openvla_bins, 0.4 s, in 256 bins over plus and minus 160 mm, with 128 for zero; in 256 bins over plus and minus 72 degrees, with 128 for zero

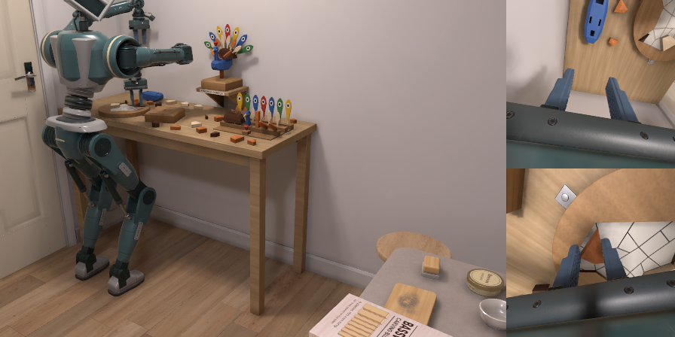R -595 -336 2524, 0 93 35, -92 14 -37, 30. L -619 -694 2711, 0 94 35, -56 29 -78, 45. Base. Camera 643, 0 -93 -36

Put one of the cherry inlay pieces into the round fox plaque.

129 133 131 128 129 128 63 128 128 128 128 128 128 104 128 128 128
